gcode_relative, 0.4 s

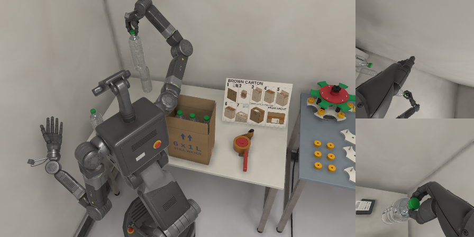R 467 -390 1391, 5 1 -100, 100 8 5, 18, tips 15 28 124, 23 64 126, 6 60 125, -10 43 56, -22 42 51. L 352 251 1218, 12 -48 87, -92 27 28, 29, tips 56 -104 74, 26 -141 100, 4 -154 102, -18 -145 97, -40 -123 85. Base. Camera -836 381 2228, 54 -42 -73, -68 -73 -7

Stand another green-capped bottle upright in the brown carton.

T1 G91 G1 X-3.3 Y-0.4 Z1.0 A0.0 B0.0 C0.0 S3.6
T2 G91 G1 X-2.9 Y-0.3 Z0.9 A0.0 B-0.1 C0.0 S28.4
T2 M100 (index) 0.7 -1.1 -1.0
M100 (base) -62.8 -2.1 0.0
